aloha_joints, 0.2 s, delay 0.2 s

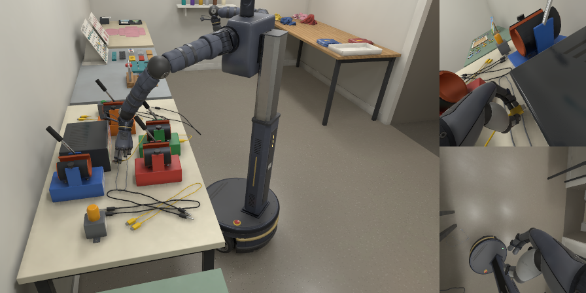R joints 92 70 -89 96 -80 105 -65, 442 -372 1132, -24 63 -74, -14 -78 -61, 28, tips 15 25 124, 24 68 125, 6 68 126, -10 40 66, -21 39 60. L joints 68 73 -122 74 -120 63 -18, 332 675 844, 15 15 -98, 67 -74 0, 12, tips 15 -33 124, 23 -61 125, 7 -60 125, -10 -43 56, -22 -42 51. Torso joints 829. Base. Camera -699 1556 1711, 42 -75 -52, -86 -51 4
[1.182, 1.268, -2.130, 1.295, -2.086, 1.092, -0.319, 0.13, 0.015, -0.033, 0.124, 0.023, -0.061, 0.125, 0.007, -0.060, 0.125, -0.010, -0.043, 0.056, -0.022, -0.042, 0.051, 1.599, 1.230, -1.561, 1.676, -1.401, 1.839, -1.135, 0.29, 0.015, 0.025, 0.124, 0.024, 0.068, 0.125, 0.006, 0.068, 0.126, -0.010, 0.040, 0.066, -0.021, 0.039, 0.060, 0.829, 0.000, 0.000, 0.000]

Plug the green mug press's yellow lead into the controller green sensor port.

[1.180, 1.259, -2.127, 1.275, -2.076, 1.091, -0.320, 0.00, 0.016, -0.054, 0.117, 0.022, -0.052, 0.122, 0.006, -0.050, 0.121, -0.011, -0.042, 0.056, -0.021, -0.041, 0.051, 1.600, 1.230, -1.561, 1.675, -1.401, 1.840, -1.135, 0.29, 0.014, 0.025, 0.125, 0.024, 0.068, 0.125, 0.006, 0.068, 0.125, -0.010, 0.040, 0.066, -0.021, 0.039, 0.060, 0.829, 0.000, 0.000, 0.000]
